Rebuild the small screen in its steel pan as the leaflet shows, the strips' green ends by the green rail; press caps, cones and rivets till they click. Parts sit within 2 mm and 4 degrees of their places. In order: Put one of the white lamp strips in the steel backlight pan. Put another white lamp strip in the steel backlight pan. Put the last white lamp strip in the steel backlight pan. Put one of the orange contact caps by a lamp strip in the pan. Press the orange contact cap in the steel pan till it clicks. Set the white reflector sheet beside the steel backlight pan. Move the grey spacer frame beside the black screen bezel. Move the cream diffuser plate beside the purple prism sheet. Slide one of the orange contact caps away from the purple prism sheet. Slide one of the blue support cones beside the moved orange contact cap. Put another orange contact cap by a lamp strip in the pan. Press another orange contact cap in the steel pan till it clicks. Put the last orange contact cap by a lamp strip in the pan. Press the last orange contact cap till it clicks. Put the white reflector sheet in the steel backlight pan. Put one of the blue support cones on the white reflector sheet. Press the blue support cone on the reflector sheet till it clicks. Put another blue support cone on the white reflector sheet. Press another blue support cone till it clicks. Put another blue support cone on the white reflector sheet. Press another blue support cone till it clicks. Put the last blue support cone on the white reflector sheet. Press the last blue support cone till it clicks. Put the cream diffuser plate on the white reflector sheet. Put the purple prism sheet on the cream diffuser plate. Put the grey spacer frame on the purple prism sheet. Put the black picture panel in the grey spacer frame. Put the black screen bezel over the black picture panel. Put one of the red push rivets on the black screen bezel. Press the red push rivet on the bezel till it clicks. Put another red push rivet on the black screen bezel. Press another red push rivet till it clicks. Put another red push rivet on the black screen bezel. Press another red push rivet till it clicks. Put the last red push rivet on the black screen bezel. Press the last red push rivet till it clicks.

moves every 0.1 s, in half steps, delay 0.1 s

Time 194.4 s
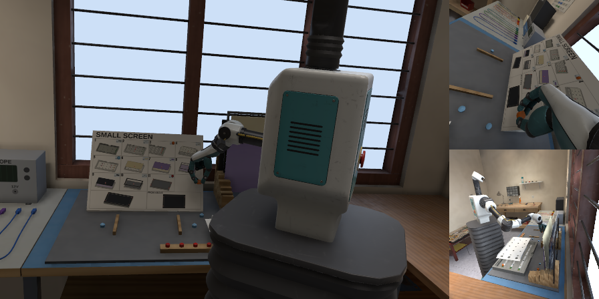C515 R489622591500600500402500520009t515535624i524558625m506559625r490543556l478542551e580572544

B480485469
B475480460
Rt501516495m500491496 B471477455
Ri498492498 B469477452
Rt501517494 B471479455
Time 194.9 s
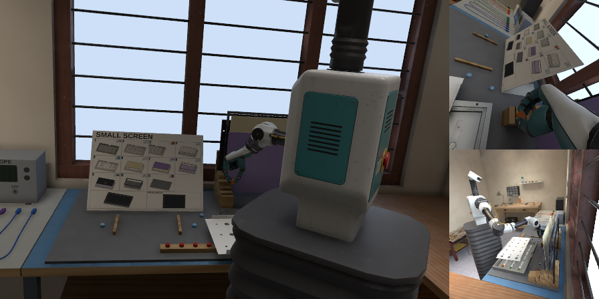C515 R526622601500600500405500532009t515535624i524558625m506559625r490543556l478542551e606571543

Ri498492497 B475481460
Ri498491497 B482486470
Rt501518494m499490496 B490492482
R492500500t501519493m499490495 B496496492
B495493490
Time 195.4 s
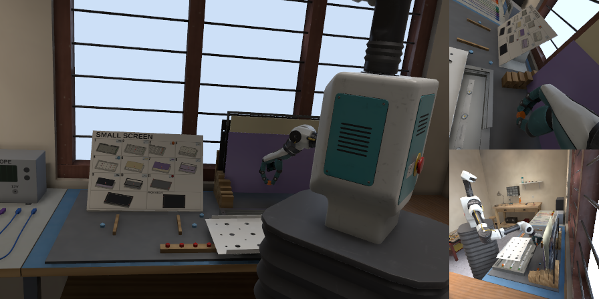C515 R557622604500600500410500543009t515535624i524558625m506559625r490543556l478542551e632572537

Rt502519493i498491496 B491487481
Rt502520492m499489495 B485481469
B480476461
B478473456
B477472454
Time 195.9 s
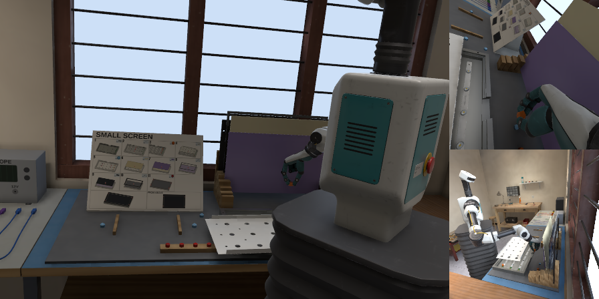C515 R583622608500600499414500551008t515535624i524558625m505559625r490543556l478542551e650572534

B479474457
B481477462
B486482471
B491489481
hold
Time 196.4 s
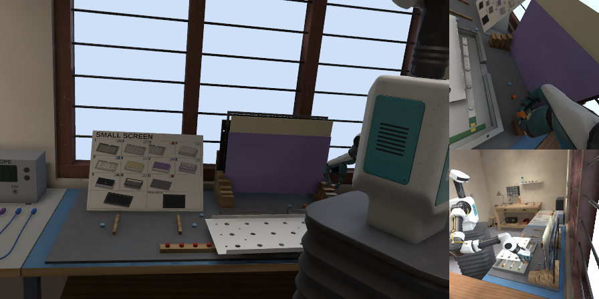C515 R621622608500600500422500562008t515535624i524558625m505559625r490543556l478542551e679572525

hold
hold
hold
hold
hold
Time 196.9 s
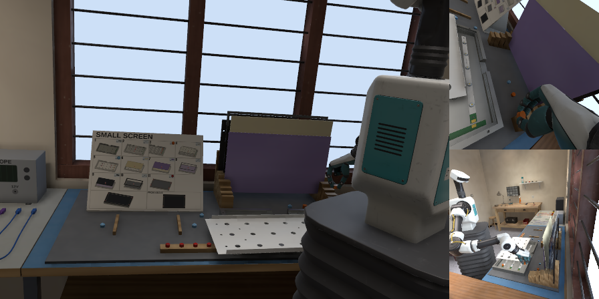C515 R621622608500600500422500563008t515535624i524558625m505559625r490543556l478542551e681572524

Ri497490497
hold
hold
hold
R496504491500506500500
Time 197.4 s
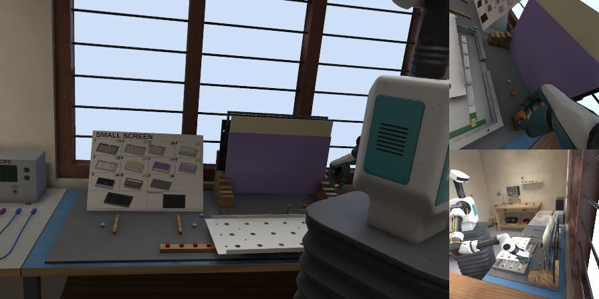C515 R622622608500600500422500563008t515535624i523559626m505559625r490543556l478542551e681572524

R493512484500514500500
R490522473500524500500
R485528468500530500500
R482532463500534500500
R482534461500536500500
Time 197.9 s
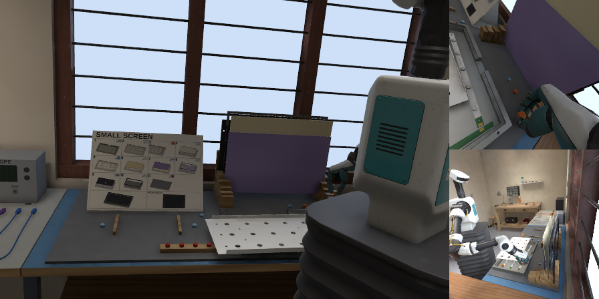C515 R620627603500600499434500575008t515535624i523559626m505559625r490543556l478542551e682576520

R482536461500536498500
R482536461500536498500t500519493i498489495
R482534463500536500500
R482534463502536500500
R484536464500534498500
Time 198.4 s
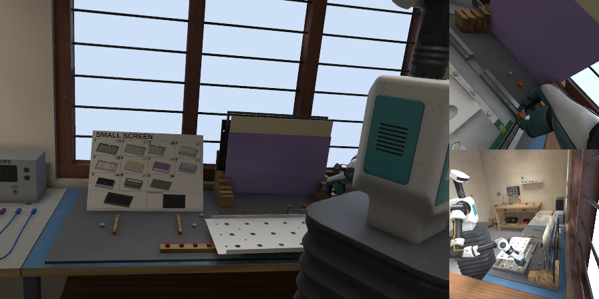C515 R616636594500600499458500591008t514535624i523558625m505559625r490543556l478542551e675591508

R484538464500532498500
R488534473500524500500
R490530481500518500500
R496516491
R497506497
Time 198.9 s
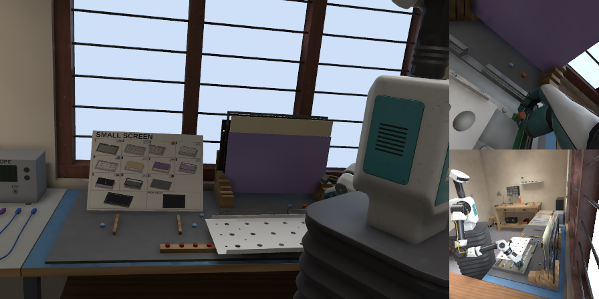C515 R613645587500600500482500598008t514535624i523558625m505559625r490543556l478542551e663602497

hold
hold
hold
R498500498
R498504498
R498506498
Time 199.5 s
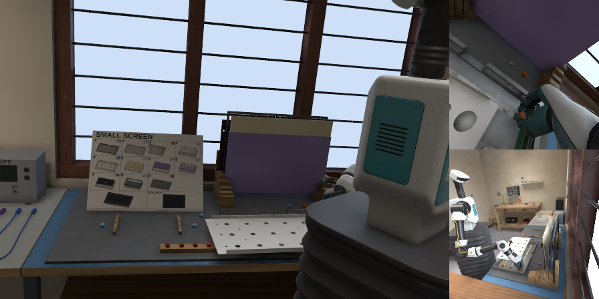C515 R613646587500600500483500599008t514535624i523558625m505559625r490543556l478542551e662602496

R498504500
R498506500
R498508500
R498506498
hold
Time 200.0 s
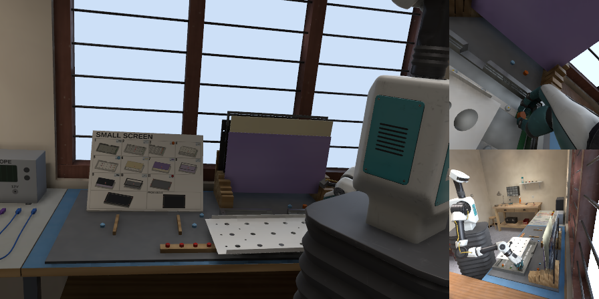C515 R613649587500600500483500598008t514535624i523558625m505559625r490543556l478542551e661603495

hold
R500498500t502520493i499490497
hold
hold
hold
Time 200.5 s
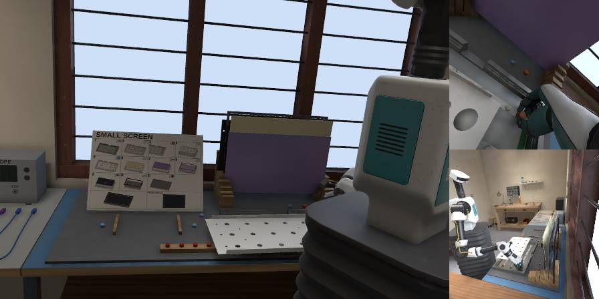C515 R613649587500600500483500598008t514535624i524558625m505559625r490543556l478542551e661603495

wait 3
R500498500
hold
hold
R498498500t503529487i497486494m500485492
Rt503525490i497488495m500487494
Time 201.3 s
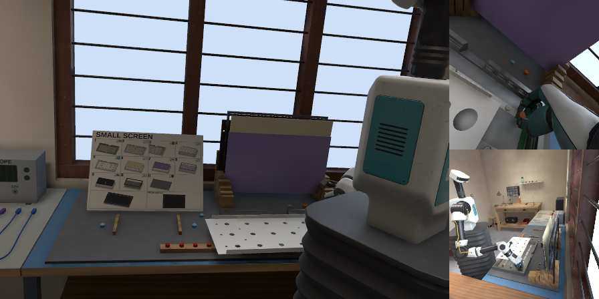C515 R613649587500600500483500598008t514535624i524557625m505559625r490543556l478542551e661603495

R498496500t501509497i499496498m500496498
Rt500499500i500501500m499501500
Rt500497500i501503500m499503500
Rt500496500i500504500m500505500
Rt500497500
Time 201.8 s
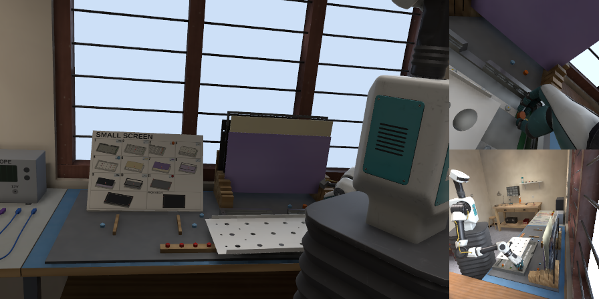C515 R613649587500600500483500599013t515532624i524560625m505561625r490543556l478542551e661603495

Ri500503500m500502500
Ri500502500m500501500r500499502l500499501
R498496500m501500500r500498506l500498505
R500484500r500498504l500498504
R500474500t501505500i500496500m501496500r500498508l501498507
R500478498m500495500l501499505
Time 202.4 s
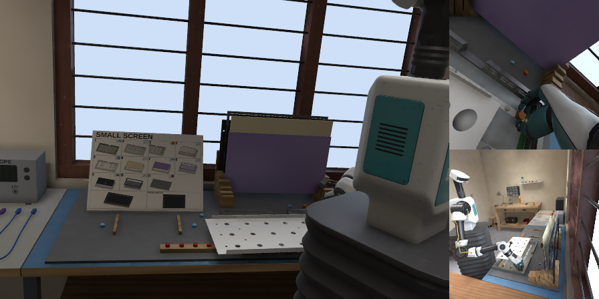C515 R613648587500600500483500599019t514530624i524564625m506564625r490541560l478540554e661603496

Rt500505500i500496500m500495500
Rt500504500i500496500m500495500
Rt500504500i500496500m500495500
Rt500504500i500495500m500495500
Rt500504500i500495500m500495500
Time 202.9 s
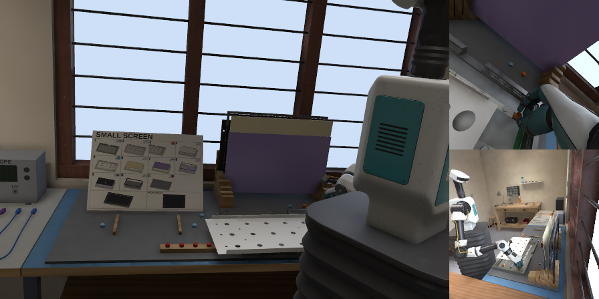C515 R613645587500600500483500599005t515537624i524557625m506556625r490540566l479539559e663602496

Rt500504500i500495500m500495500
Ri500497500m500499500
R498504500t501509497i499495498m500496498r500500499
R498512500t502522491i497490496m499490495r500500497l500501498
R498514500t504532483i496485493m498484491l501500497
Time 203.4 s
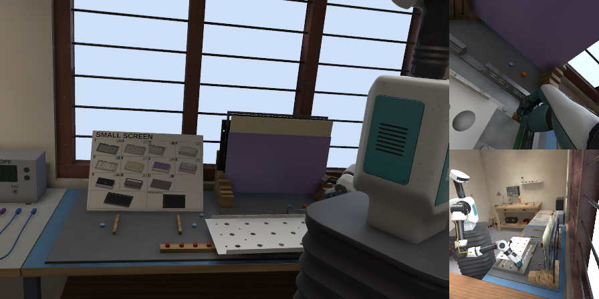C515 R613646587500600500483500598000t515542624i524551625m506551625r490540566l479539559e663602496

R500516498t503527487i497488495m499488493r500500497l501501497
R500518500t503521491i497492497m499492496r500500497l501501498
R500520502t502515494i497496498m500495497r500500497l500500498
Rt502509497i499499499m502499499r500501498l500500498
Rt502506498i500501500m501500500l500500499
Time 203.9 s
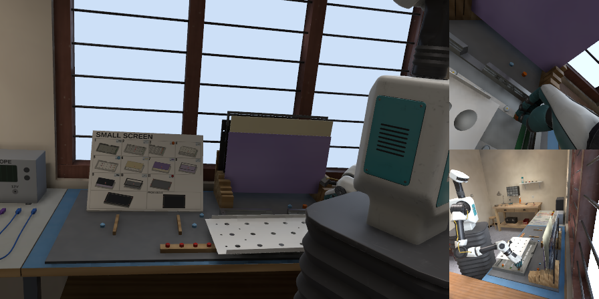C515 R613646587499600501482499598000t514543624i523548624m505548624r490540561l479540555e662602496

Rr500501501l500500501
hold
Ri500499500r500500502l500500502
R500514498
R500502498
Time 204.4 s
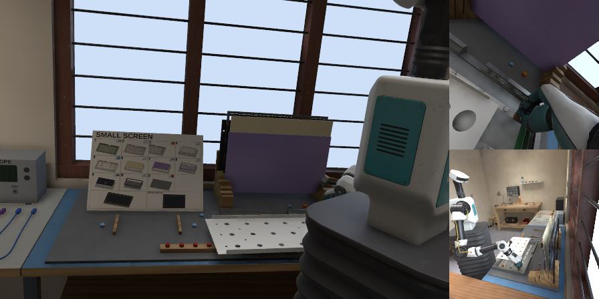C515 R613646587500600501482499598000t515542624i523549624m506549625r490541562l479540556e662602496

R500490500t501505498i500501500m500500499
R500476500t500497500i501507501m500507501r500500502l500500501
R494464507500498500500t500488501i501513501m500515501r500499503l500500502
R487462522500494500500t499484501i501514501m500515501
R475468550500488500500i499511500m500511500r500500502
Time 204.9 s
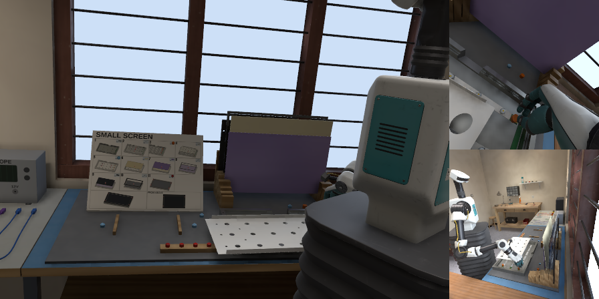C515 R613642588500600499482500598008t515536624i524559626m506559625r490540565l478540558e664601498

R464480578500484500500t500494500l500500501
R458490597500480498500
R455496603502480500500
R455502601502480500500l501499501
R459512593502480500500
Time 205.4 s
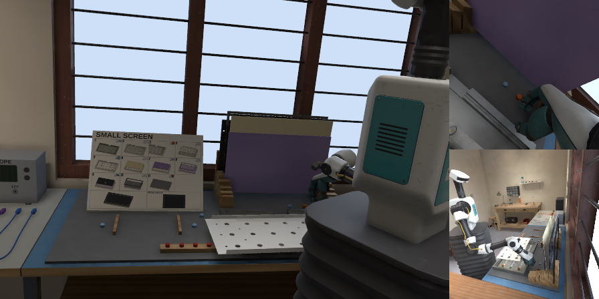C515 R604639610500600499467501594025t515527625i523567625m506567625r490541566l478540559e649599513

R467522573502484500500
R480530543502490500500
R492528517
hold
R500500498
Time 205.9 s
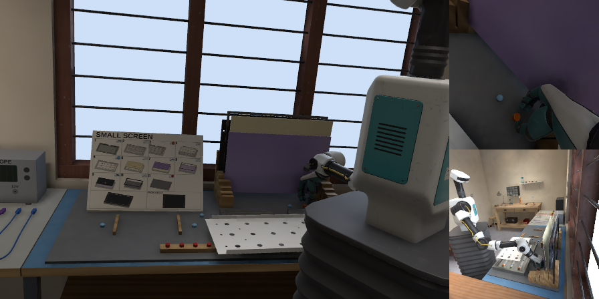C515 R598646623500600499458501591025t515527625i523567625m506567625r490541566l479539560e634593525

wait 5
R501496496
hold
R501494496
hold
hold
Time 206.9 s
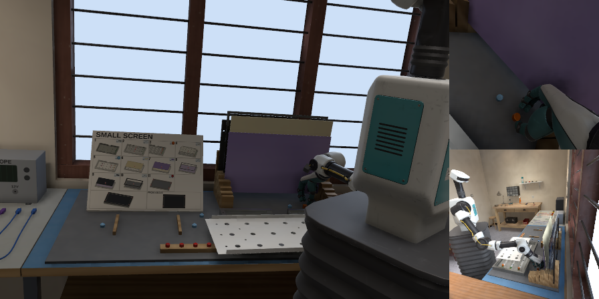C515 R598646623500600500458500591025t515527625i523567625m506567625r490541566l479539560e633593525

hold
R499508496
R499518496
R499522496
R498516498
R498508498
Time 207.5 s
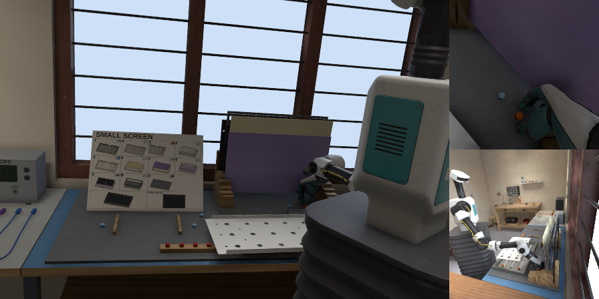C515 R598649623500600500458500591025t515527625i523567625m506567625r490541566l479539560e633593525

hold
hold
R499496496t500506500i500495500m500495500
hold
Ri500494500m500495500
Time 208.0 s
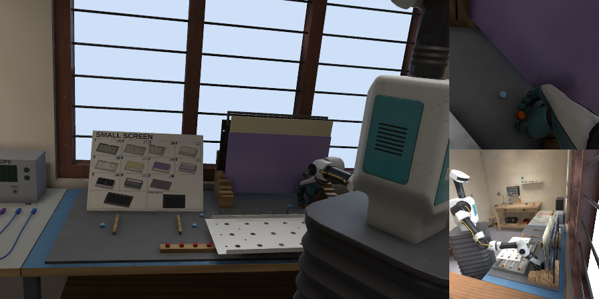C515 R598651623500600500458500591020t515530625i523565626m506565625r490541566l479539560e632593525

Rt500505500i500494500m500495500
Rt500505500i500494500m500495500
Rt500500499i500499500m500495500
Rt501508497i499496498m500497498r500500499l500500499
Rt502517494i499492497m499494496r500500497l500500497
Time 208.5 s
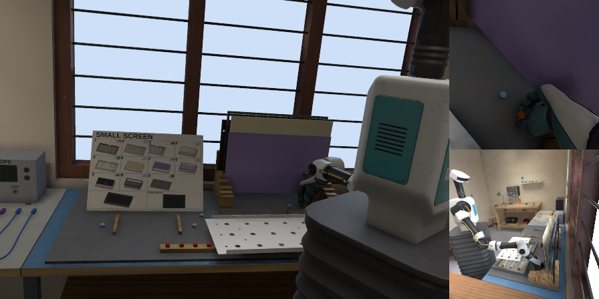C515 R598651623500600500458500591012t515532625i524560626m506559626r490541566l479539560e632593525

Rt502521493i499491497m499493496
Rt502519494r500500497l501500497
Ri498490496r499500497l501501497
Ri497488496m500493497
Rt502517494r500500497l500500498
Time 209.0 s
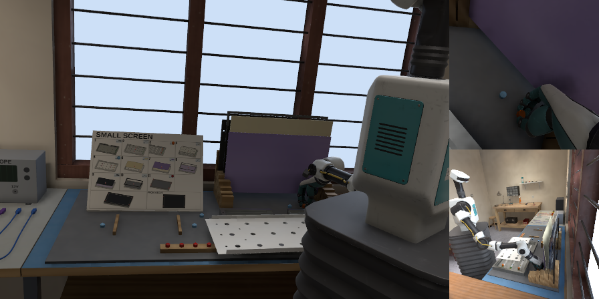C515 R598651623500600500458500591008t515536624i525560626m505558625r490540561l479539555e632593525

Rr500501497l500500498
R500488498t502518493i497488495l500500498
R500476498t502519493m500492497r500501497l500501498
R503460488i498487495
R508446473500504500500
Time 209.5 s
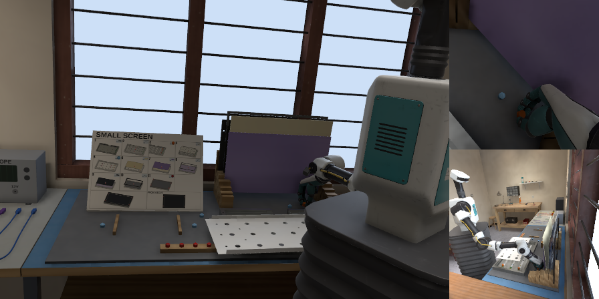C515 R598648623500600500458500591008t515536624i523560626m505558625r490541557l479540552e632593525

R518446449500506500500r499501499l500501499
R526458422500510500500
R532478403500512500500
R533488397500514500500
R534496395498514500500
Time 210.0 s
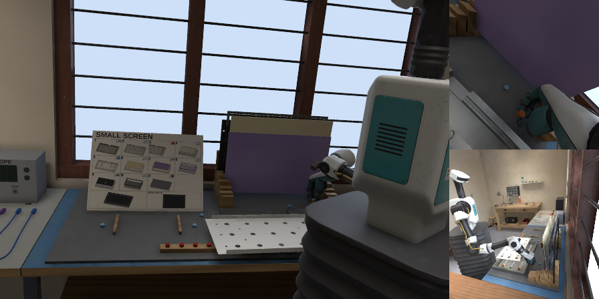C515 R604639606500600501465499594008t515536624i525559625m506558625r490542556l478541551e647599514

R534498395498514500500
R534500395498514500500
R533500397498514500500
R532506401498514500500
R528518410498512500500
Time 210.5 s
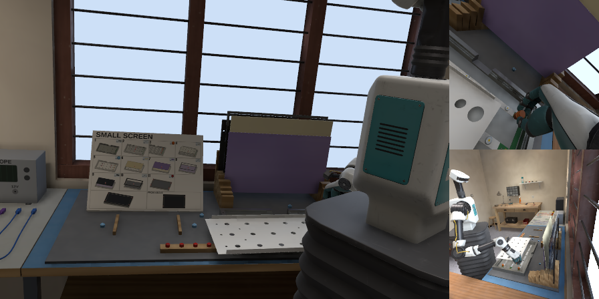C515 R612639580500600500477500597008t515536624i525559625m506558625r489542556l478541551e666600496

R522530429498510500500
R511536457
R503528484500502500500
R499516496
hold
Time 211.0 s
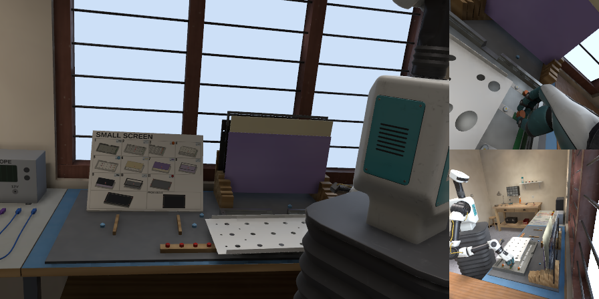C515 R617645568500600500483500598008t515536624i525559625m506558625r489542556l478541551e672601482

hold
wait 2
Rt503519493i496487495r500501499
hold
R496498501
hold
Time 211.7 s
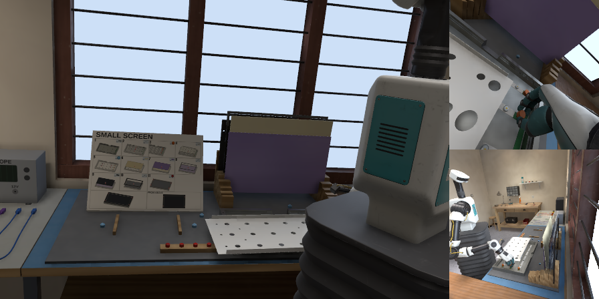C515 R617646568500600500483500598008t515536624i523559626m505558625r490543556l478541551e672601482

R496500501
hold
hold
hold
R498500498
R499502496
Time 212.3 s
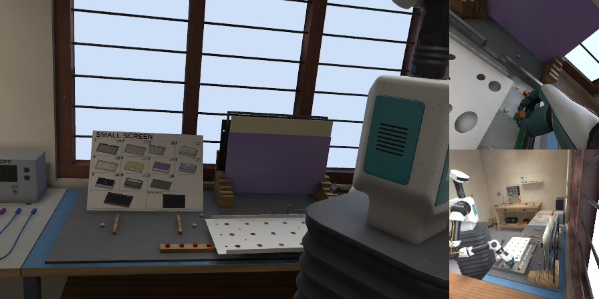C515 R616646568500600500483500598008t515536624i523560626m505558625r490543556l478541551e671601482

hold
hold
R498500500
R498504500
R498508500
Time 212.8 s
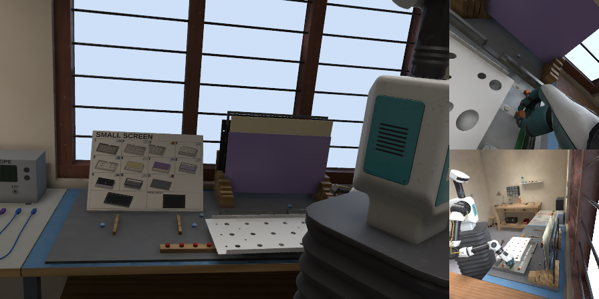C515 R616647568500600500483500598008t515536624i523560626m505558625r490543556l478541551e671601481

R498510500t501519493
hold
hold
hold
hold
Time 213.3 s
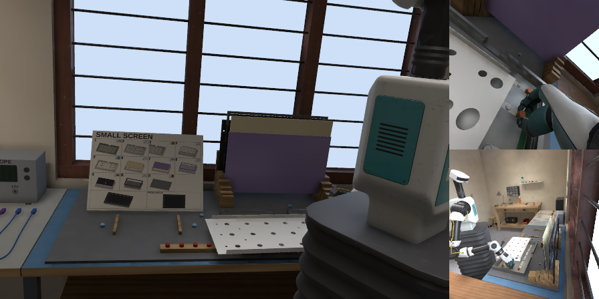C515 R617649568500600500483500598008t515536624i523559625m505558625r490543556l478541551e670602480

hold
Rt503528487i497482492m500488493
Rt503524490i498485494m500490495
Rt501508497i499495498m500496498
Rt500498500i500501500m500501500
Rt500496500i499504500m500504500
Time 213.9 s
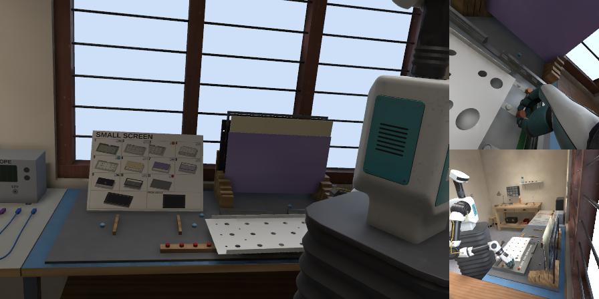C515 R617649568500600500483500598009t514535624i524560625m505558625r490543556l478541551e670602480

Rt500496500i499505500m500505500
hold
Rt500498500i500501500r500499501l500499501
Ri501500500m500501500r500499502l501498503
R498496500t501499500r500498506l501498505
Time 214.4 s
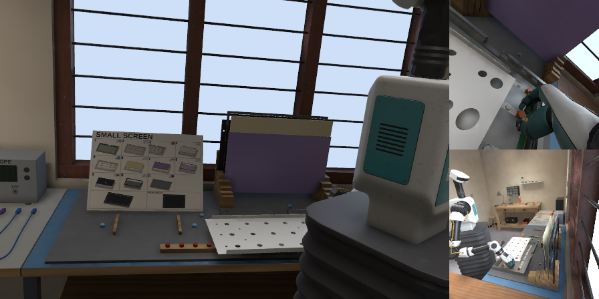C515 R617649568500600500483500598018t514531624i523565625m505563625r490542556l478541551e670602480

R498484502m501501501r500499504
R497472503t501504501i500495500m501496501r500499508l500500506
R497476503t500504500
Rt500504500i500495500m500494500
R498496500t500505500i500495500m500494500r500500501
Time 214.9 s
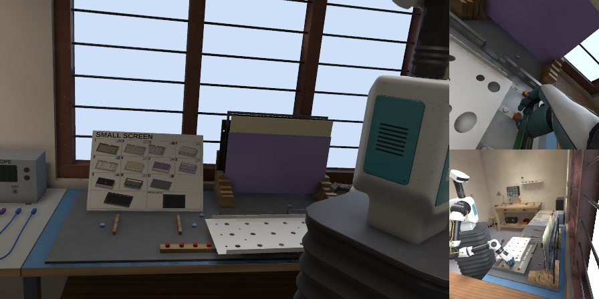C515 R616645569500600500483500598012t515533624i523560625m506560626r490540566l478539559e672601482

Ri500495500m500494500
Rt500504500i500494500m500494500
Rt500505500i500494500m500495500
Rt500505500
R498500500t500505500m500498499
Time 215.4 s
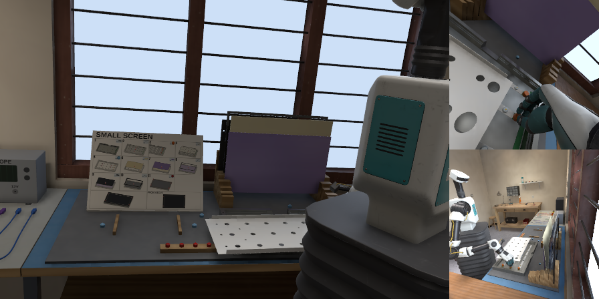C515 R616645569500600500483500598000t515540625i524552626m506551626r490540566l478539560e672601482

R498506500t500509497i499494498m499495497r500500499l501500499
R498512500t501516493i498491496m499492495r500500497l501500498
R496514499t501510495i498494497m500495497l501501497
R498516500t501507498i498495499m500495499r500500497
R498518500r500500497l500500498
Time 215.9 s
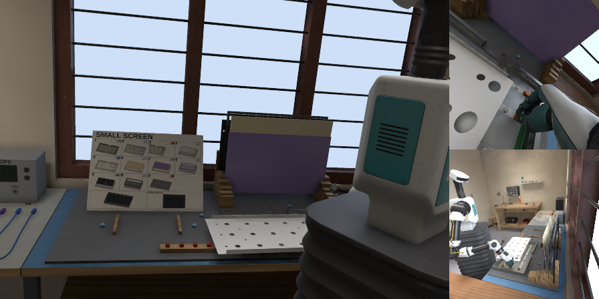C515 R616646569500600501482499598000t515542624i524550625m506548624r490540564l479540557e671601482

R500520498t501507498r500501498
Ri499497498m500499499
Rt501507498i499497499m500500499
Rt501510496i499495498m500498498r500500501
Rt501512496i498494498m499496498
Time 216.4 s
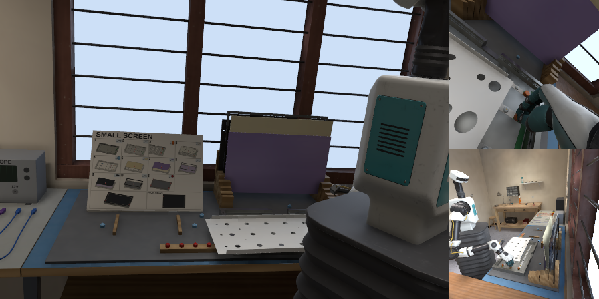C515 R616646569499600501482499598000t515543624i524550626m506548624r490541561l479540556e671601482

Rt501513495i498493497r500500499
R500522498t501514495i498493497m499495498
R500526500i498492497m500492497l500500499
Rt501508497i499495498m500495498
R502528498t501506498i499497499m500498499r500500501l501500500
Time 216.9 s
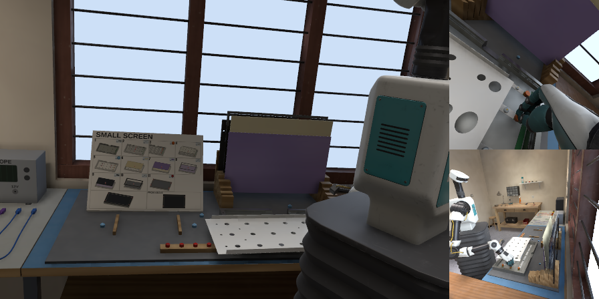C515 R616646569499600501482499598000t515543624i523549625m506548624r490541561l478540555e671601482

R500528498t501507498
Rt501509497i499496498
Rt501510497m500497499
Rt502511496i499495498m500496498
Rt502512496i498494498r500500499
R500526498t502513495m500495497
R500512498t502515494
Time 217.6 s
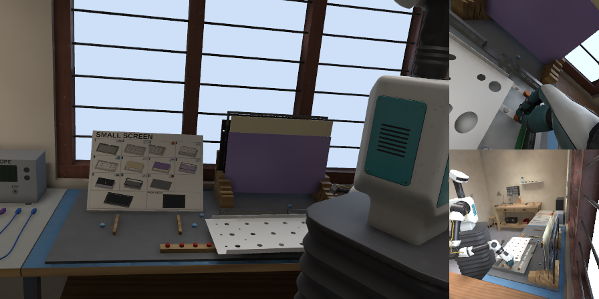C515 R616646569499600501482499598000t515543624i524549625m506549624r490541561l479540555e670601482

R500496498i498494497l500501499
R500482500t501507497i499500499m499500499r500500501l500500501
R498468502t500500499i500505501m499503500r500500502
R489460514502502498500t500485501i501511500m501515501r500498503l500498503
R480462533500506500500t500491502i500506500m500508501r500499503l500499503
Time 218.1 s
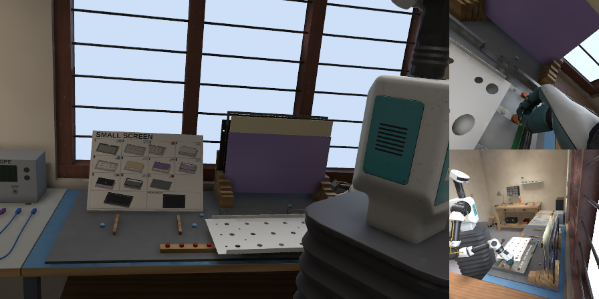C515 R616643569500600500483500598000t516543623i524553626m506552624r490541562l479540556e672600483

R468462562500510500500t499488502i500510500m500510501l500500502
R459464583500512500500t500496500i500505500m500503500r500500502l500500501
R455464592500512500500i500503500r500501502l500500501
R459468585500512498500t500501500
R469474567500510498500t500501500i500499500
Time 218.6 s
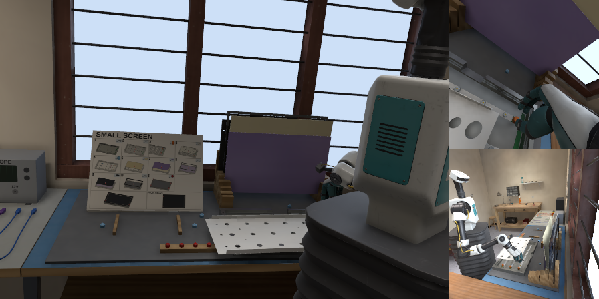C515 R608634587500600500492500600017t515531624i524563626m507563625r490540566l478539559e658604497

R478480544
R489488520502504500500
hold
hold
hold
